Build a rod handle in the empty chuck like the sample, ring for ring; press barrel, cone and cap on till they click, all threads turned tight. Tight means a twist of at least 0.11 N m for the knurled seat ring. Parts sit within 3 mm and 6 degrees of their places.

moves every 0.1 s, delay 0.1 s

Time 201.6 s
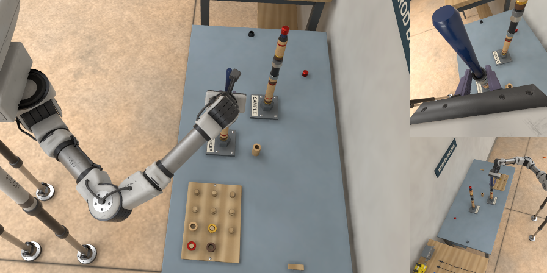C560 R515741423513568572598500481032e437729330

R502500500500529500500
R502500500501532500500
R501501500501532500500
R501501500500532500500
R501501499500531501500e492458503
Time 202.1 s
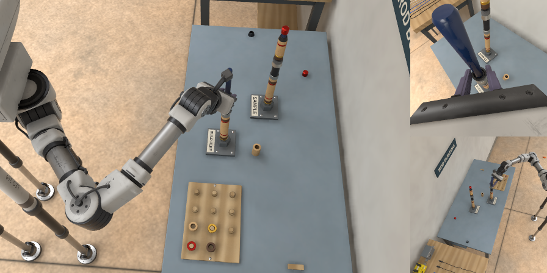C560 R516741423547568556576500435032e427713325

R501501499501531501500
R501501499501531501500
R501502500501532501500
R501502500501533501500e523488522
R501502499501534501500e530497525
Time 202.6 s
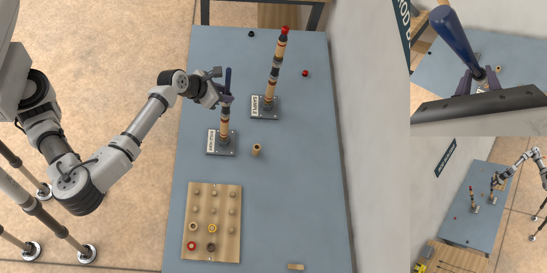C560 R516741422571568519527499404032e431698332

R501502499502534501500e533499530
R501502499502534501500e536503533
R500502499502534501500e536505537
R500503499502535501500
R499503499502535501500
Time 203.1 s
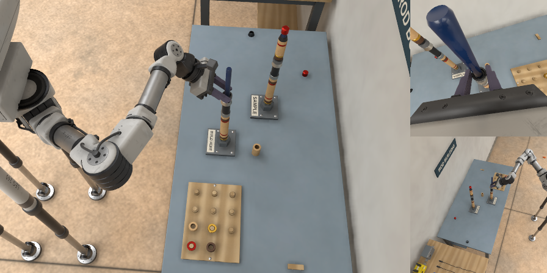C560 R516741421570567476469499405032e447697349

R499503500502534501500e523489543
R499503500502533501511
R499503500502528501500
R499503500502520501500
R500503500502505500500
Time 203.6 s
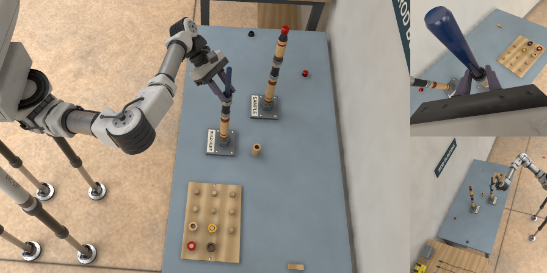C560 R516741420550567446427499432033e457694367

R500503501502490500500
R500501501501476500500
R501499502500466501500
R501500502500460501500e474512449
R501500502500458500500e473529444
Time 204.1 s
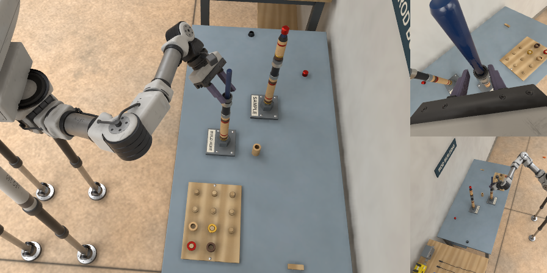C560 R516742421565568466454500411043e449696352

R501500501500457499500
R500500501500458499500
R499500502499459500500
R499500502499460500500
R500499502500463500500
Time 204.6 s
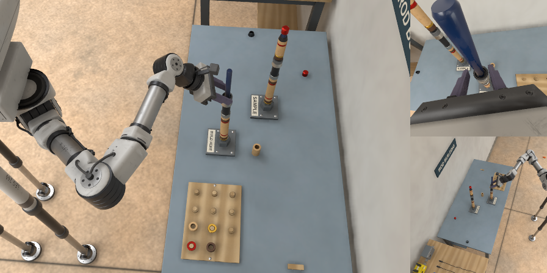C560 R516742422569569522531500405043e433710330

R500500501500467500500
R500500501500469500500
R499500501500470500500
R499500501500469499500e502524499
R499500501500467499500
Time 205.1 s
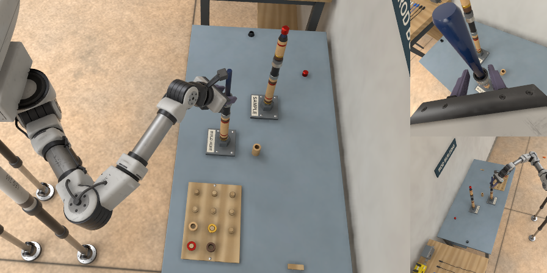C560 R516742423547568556576501435043e429722325

R499500501499464500500
R498501501499461500500
R497500501499459499500
R497500501500458499500
R497500501500458500500
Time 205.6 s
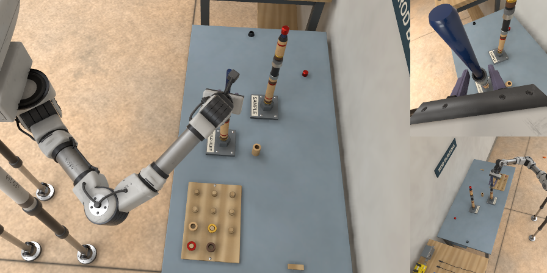C560 R515741423502568573600500497043e442732335

R497501501500461500486
R498500500499469499500
R498500499499479499500
R499500499499495500500
R501501500500510500500
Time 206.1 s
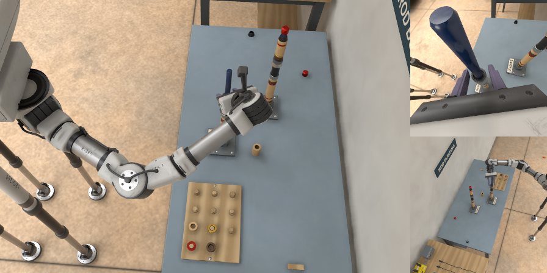C560 R514741423469568567591500542032e454730349

R502501500500525500500
R503501500500535500500
R503501500500540500496
R503501499500542500500
R502501499501542500500
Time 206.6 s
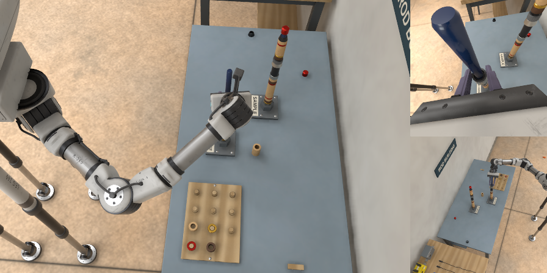C560 R515741423511568572599500485032e439731333

R502501499501541500500
R502501500501538500500
R501501500500534500500
R501501500500531501500e490462498
R501501500500530501500
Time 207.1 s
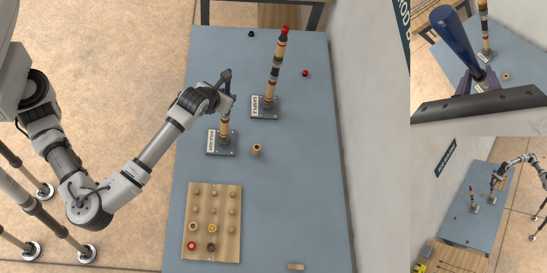C560 R516742423549568554574500433032e428716325

R501501500501531501500
R500501499501532501500e509470514
R500502499500534501500
R501502499500537501500
R501502499501541501500e534481537
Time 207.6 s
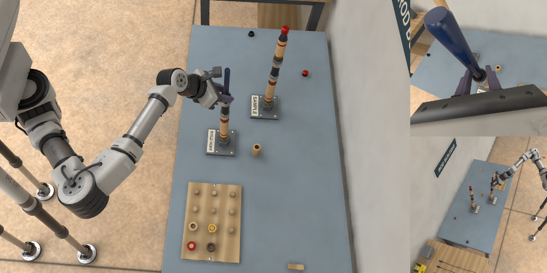C560 R516741422570568520528500404032e433700333

R501502498501543501500e541493542
R501502498501543501500
R500502498501543501500
R499502499501542501500
R498502499501540501511e526491551
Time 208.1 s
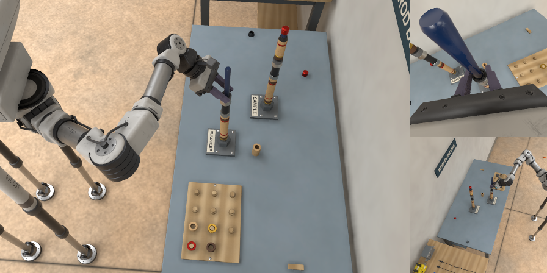C560 R516741420564568464451500413032e451695356

R498502499500532501500
R498502499500523501500
R499502500501512501500
R499502500501505501500
hold
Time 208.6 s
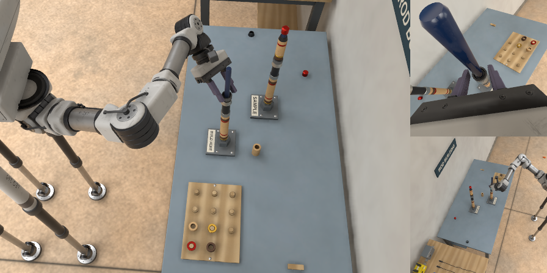C560 R516742420548568445424500435043e457694368

hold
hold
hold
hold
hold
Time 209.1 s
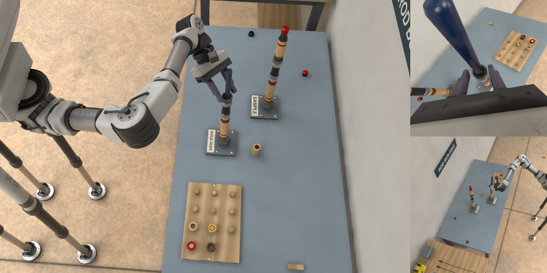C560 R516742420548568445424500435043e457694368

R501500500500493500500
R501500501499485500500
R501499501499474499500
R501499502500466499500
R501500501500460500500e476519448
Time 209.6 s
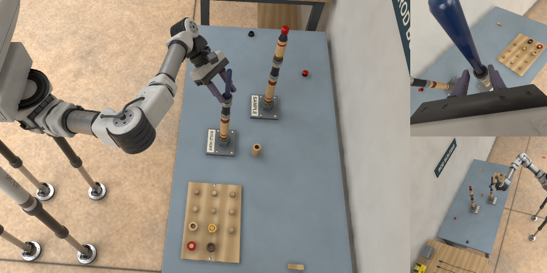C560 R516742421560568458443500418043e452693358

R501500501500458500500e474532445
R501500502500458500500
R500499502499458500500
R499500502499459500500
R499501501500460500500
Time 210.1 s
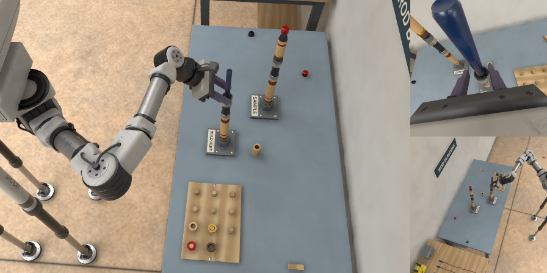C560 R516742422571569513518500402043e436707333

R500500501500463499500
R500499501500467499500
R500499502500469500500
R499501501500470500500
R499501501500469500500e502522499
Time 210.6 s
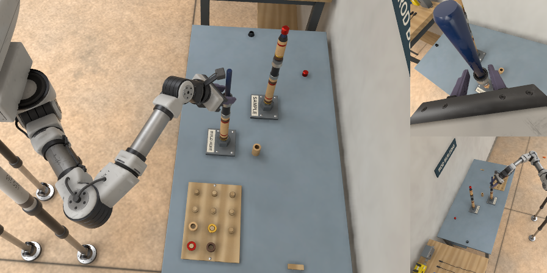C560 R516742423553568551569501428043e429720325

R499500501500467499500
R498499501499464499500
R498501501499461500500
R497501501499459500500
R497501501500458500500
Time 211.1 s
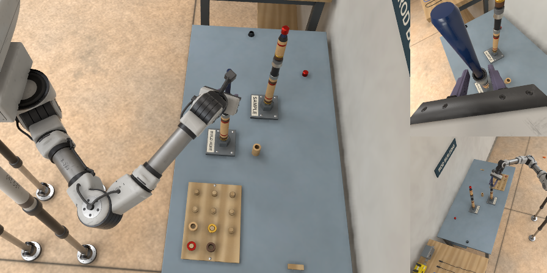C560 R515742423518568571597501475043e438731332

R497500501500458499500
R497500501500461499486
R498500500499469499500
R499500500499479499500
R500500500499495500500
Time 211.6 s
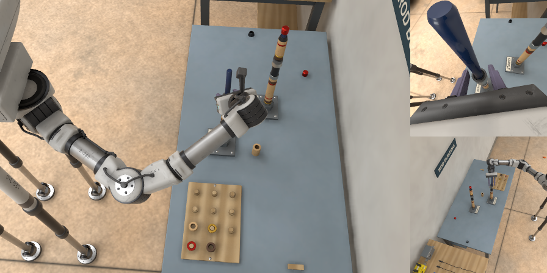C560 R514742423472568568593500538042e453730348

R500501500500510500500
R501501499500525500500
R502501499500534500500
R503501500500540501496
R503501500500542501500
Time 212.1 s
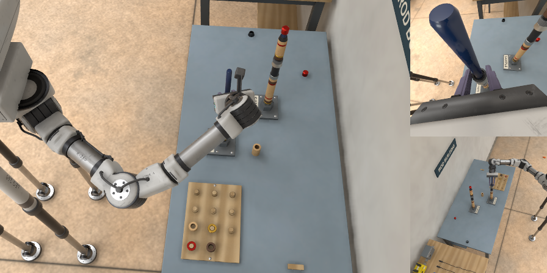C560 R514742423495568573600500508032e443732336

R502501500500542500500
R502501499501541500500
R501501499501538500500
R501501500501535501500
R501501500500532501500
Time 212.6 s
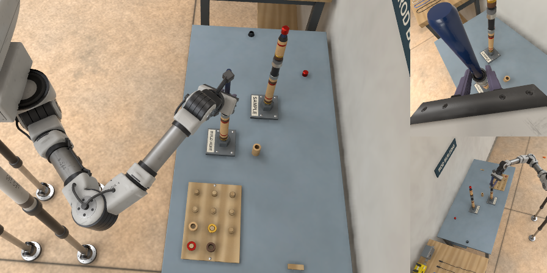C560 R516742423546568557578500437032e428719325

R501501500501530501500e496463504
R501501500501530501500
R500501500501531501500
R500502500501534502500
R500502499501538501500
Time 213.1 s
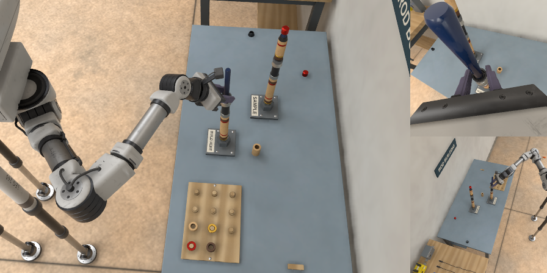C560 R516742422569568525534499406032e430702330

R501502498501541501500e536489535
R501502498501542501500e542497542
R501502498502543501500
R499502499502544501500
R498502499501543501500
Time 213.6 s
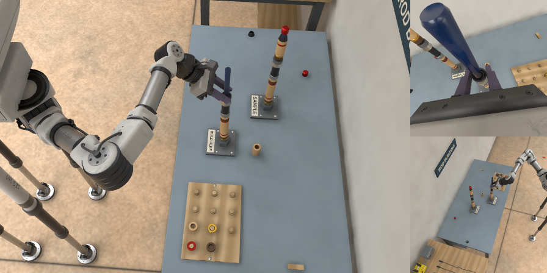C560 R517742421571568479471500404032e448696351

R498502500501540501511e526490551
R498502499501532501500
R498502500501521501500
R499502500501505501500
R500501501501490501500
